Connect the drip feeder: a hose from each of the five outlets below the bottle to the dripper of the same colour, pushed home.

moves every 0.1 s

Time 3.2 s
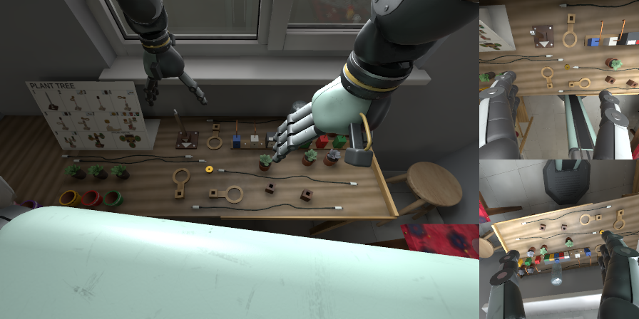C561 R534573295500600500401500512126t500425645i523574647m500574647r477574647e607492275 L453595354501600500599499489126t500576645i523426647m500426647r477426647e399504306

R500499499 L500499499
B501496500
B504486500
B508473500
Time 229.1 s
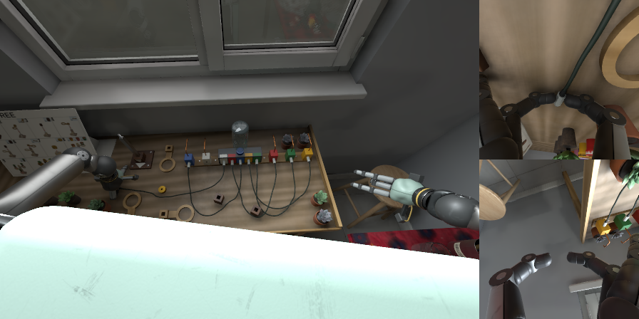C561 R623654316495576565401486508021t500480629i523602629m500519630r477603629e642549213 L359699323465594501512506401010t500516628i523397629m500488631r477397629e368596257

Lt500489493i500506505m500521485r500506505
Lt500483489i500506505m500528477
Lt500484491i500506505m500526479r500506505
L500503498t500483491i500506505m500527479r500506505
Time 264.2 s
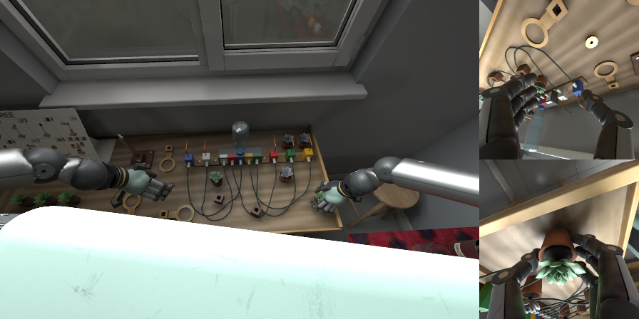C561 R579690309475597505480500402050t500464645i523526647m500533647r477516647e635570263 L426655312533590527426507566071t500545645i523457647m500456646r477457647e354543256

Rt500503500m500499500r500499500
Rt500507498i500497499m500496499r500498498
Rt500512498i500495499m500494499r500496498
Ri500494499r500495498
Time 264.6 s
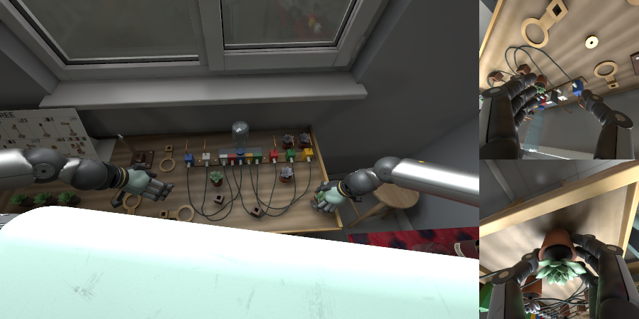C561 R579690309475597505480500402047t500466645i523525646m500531647r477515647e635570263 L426655312533590527426507566071t500545645i523457647m500456646r477457647e354543256

Rt500511498i500493499m500495499r500494498
Rt500507499i500494499m500496500r500496499
hold
hold
R500492499m500496499
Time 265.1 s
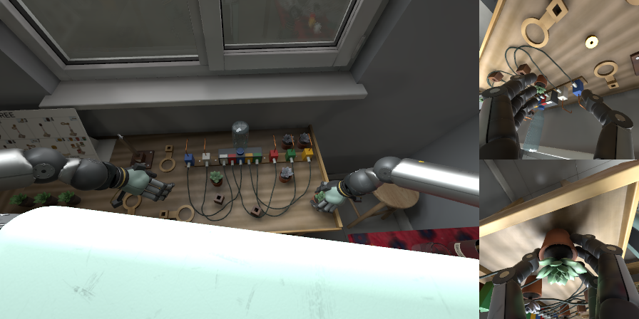C561 R579690309475597505480500402046t500467645i523525647m500530647r477514647e635570263 L426654312533590528426507566071t500545645i523457647m500456646r477457647e354543256

R501484499
R501474500
R499467500
R489463503t500509498
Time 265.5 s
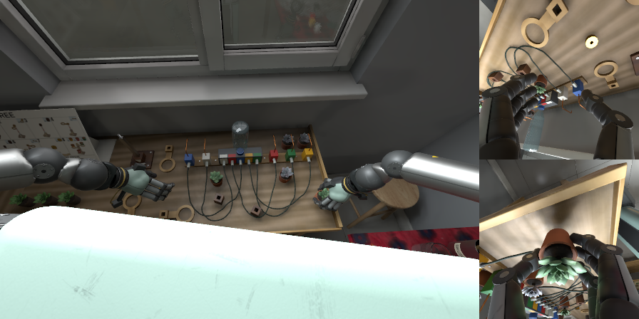C561 R579679309475597506480500402046t500467645i523525647m500530646r477513647e638565260 L426654312533590528426507566071t500545645i523457647m500456646r477457647e354543256

R479465504t500510498i500493498m500495499
R465477508500499500500t500511497r500496498
R455491510e484505535
R451498511
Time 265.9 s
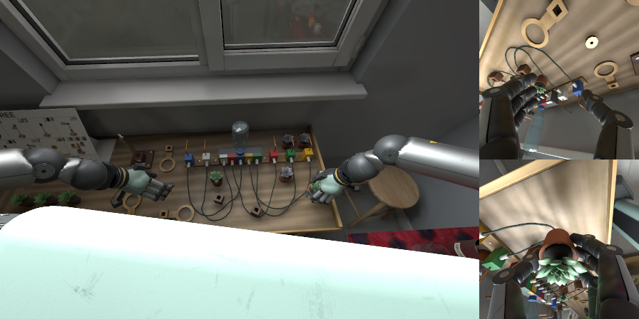C561 R565670312474597505480500402045t500467645i523525647m500530646r477513646e635564268 L426654312533590528426507566071t500545645i523457647m500456646r477457647e354543256

R451499513500499500500t500510498
R452499515
R455499520500499500500
R458499527
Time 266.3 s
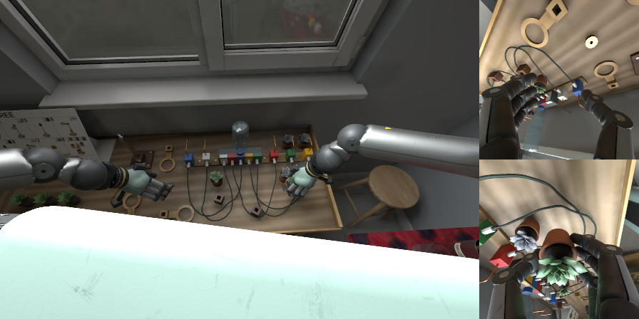C561 R545669319475597504482500402045t500467645i523525647m500530646r477513646e623569284 L426654312533590528426507566071t500545645i523457647m500456646r477457647e354543256

R462499532e463504537
R467500536501499500500
R471505537
R481520525
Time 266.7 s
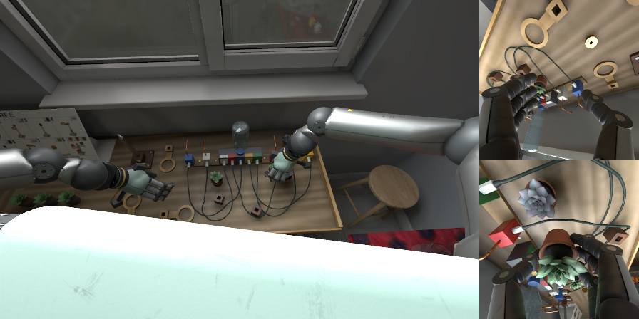C561 R530671334475597504483500401045t500467645i523525647m500530646r477513646e608571298 L426655312533590527426507566071t500545645i523457647m500456646r477457647e355543256

R491534512
R498537502500500500500
R500532499
R501523498
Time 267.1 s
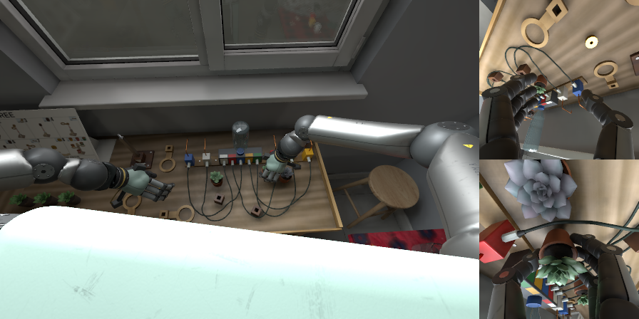C561 R527685338475597504483500401045t500467645i523525647m500530646r477513646e600580300 L426655312533590527426507566071t500545645i523457647m500456646r477457647e354543256

R501515498
R501507499i500492498m500494499r500498500
R501501499
hold
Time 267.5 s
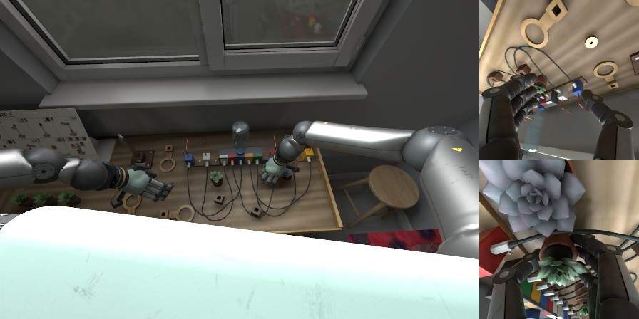C561 R527689338475597504483500401045t500467645i523525646m500530646r477513646e599582300 L426655312533590527426507566071t500545645i523457647m500456646r477457647e355543256

hold
hold
R501500499t500505499i500496499m500497499r500498499
Rt500499500i500499500m500499500r500500499
Ri500501500m500501500r500501500
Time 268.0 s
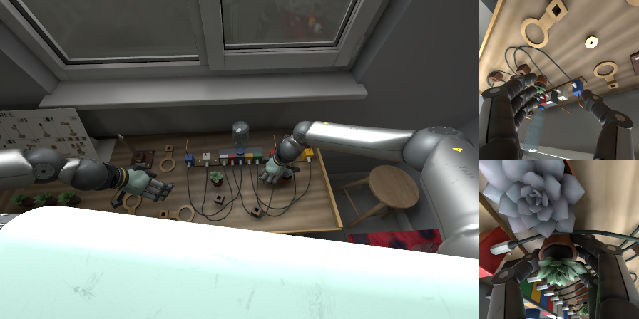C561 R527689338475597504483500401047t500466645i523525647m500531646r477513646e599582300 L426655312533590527426507566071t500545645i523457647m500456646r477457647e355543256

hold
Rt500499500i500501500m500502500r500502500
Ri500502500r500502500
Rt500495500i500506500m500505500r500507500
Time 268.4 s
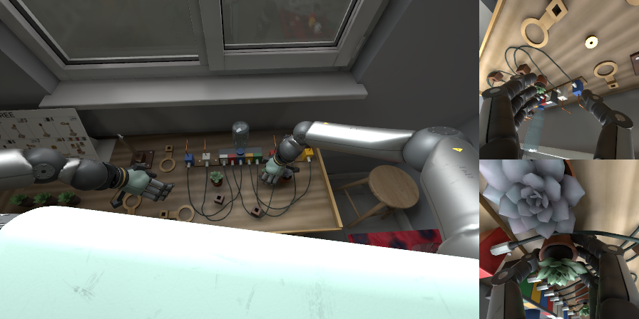C561 R527689338475597504483500401049t500465645i523527647m500532646r477515646e599582299 L426655312533590527426507566071t500545645i523457647m500456646r477457647e354543256

Rt500492500i500512500m500508500r500515500
Rt500489500i500514500m500511500r500521500
Rt500489500i500512500m500511500r500521500
Rt500493500m500507500r500517500
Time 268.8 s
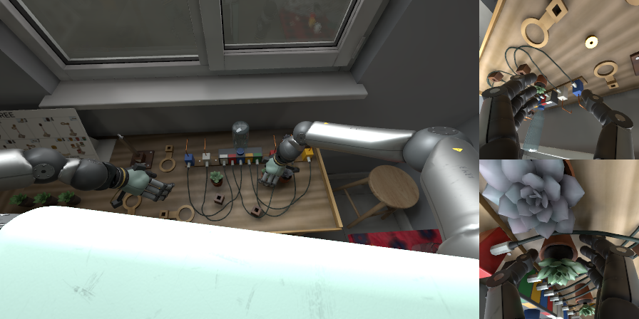C561 R527689338475597504483500401070t500455645i523541647m500543647r477536647e599582299 L426655312533590527426507566071t500545645i523457647m500456646r477457647e354543256

Rt500497500i500503500m500502500
Rm500499500
Rt500501500
R501495499t500502500
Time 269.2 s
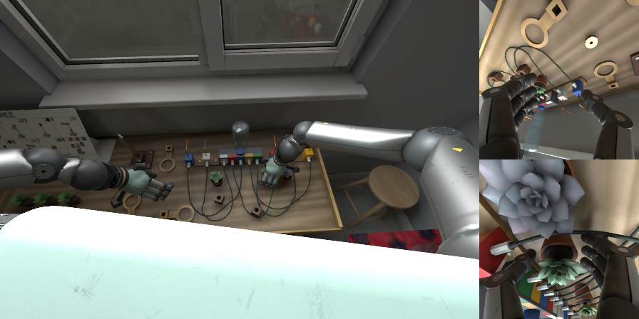C561 R527689338475597504483500401072t500454645i523543647m500544647r477543647e599582299 L426655312533590527426507566071t500545645i523457647m500456646r477457647e354543256

R501486499
R501475500
R501466500e508481503
R501458499e510476503
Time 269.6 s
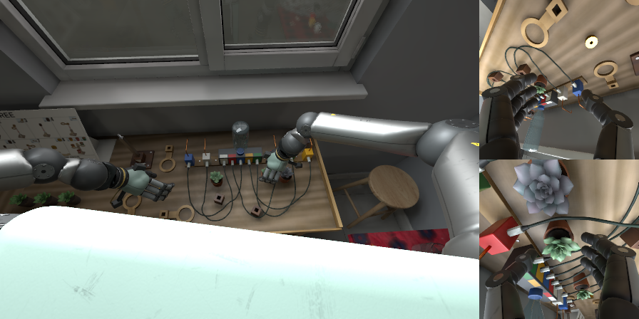C561 R527680338475597505483500401071t500455645i523543647m500544647r477543647e602577300 L426655312533590527426507566071t500545645i523457647m500456646r477457647e354543256

R503453499e511474502
R512455496500503501500e520476494
R528465491500507503500e532481481
R542476486499510504500
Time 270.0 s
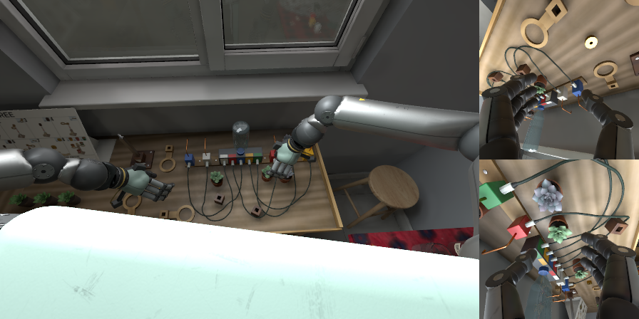C561 R535660335473596507476500403071t500455645i523543647m500544647r477543647e612567296 L426655312533590527426507566071t500545645i523457647m500456646r477457647e355543256

R549486484499512504500
R551493482499512504500
R550494482500512504500
R550493483500513504500
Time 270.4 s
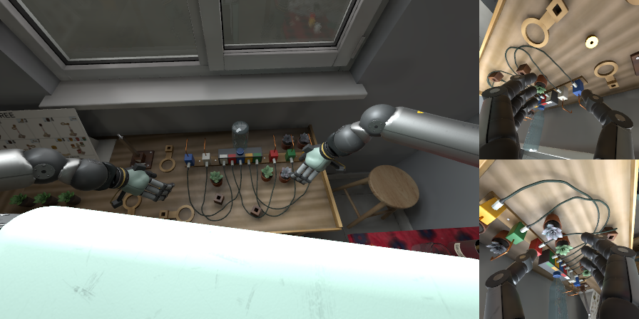C561 R556657329468594511458497409071t500455645i523543647m500544647r477543647e630563277 L426655312533590528426507566071t500545645i523457647m500456646r477457647e354543256

R550493483500513504500
R550493483501512505500
R549493483501512504500
R546494484500512504500
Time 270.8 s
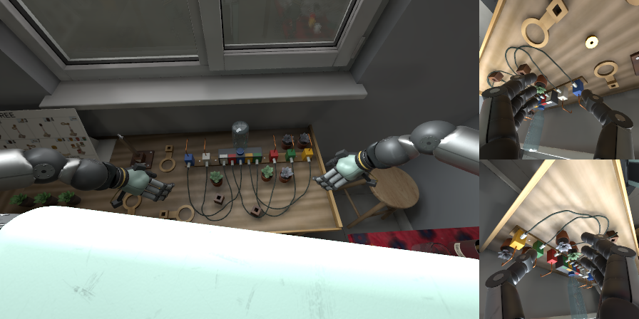C561 R578654322465592519442495419071t500455645i523543647m500544647r477543647e641559254 L426655312533590528426507566071t500545645i523457647m500456646r477457647e354543256

R539495486501510503500
R531495489501508502500
R522496492500506502500
R514498495500504501500
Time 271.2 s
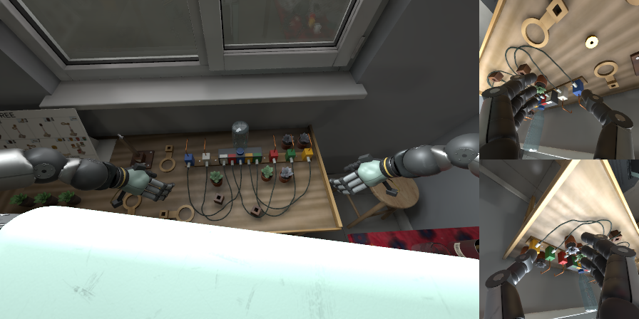C561 R590652318464590523434493425071t500455645i523543647m500544647r477543647e644556240 L426655312533590528426507566071t500545645i523457647m500456646r477457647e354543256

R506499498
hold
hold
hold
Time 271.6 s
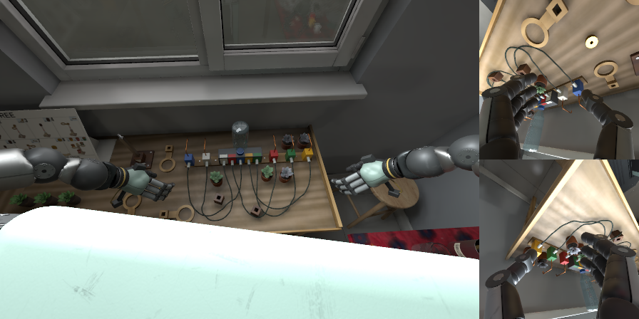C561 R591652318464590524433493426071t500455645i523543647m500544647r477543647e644555238 L426655312533590528426507566071t500545645i523457647m500456646r477457647e354543256

hold
hold
hold
hold
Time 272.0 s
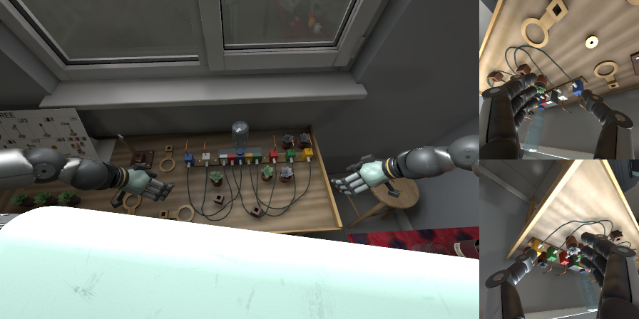C561 R591652318464590524433493426071t500455645i523543647m500544647r477543647e644555238 L426655312533590528426507566071t500545645i523457647m500456646r477457647e354543256

done
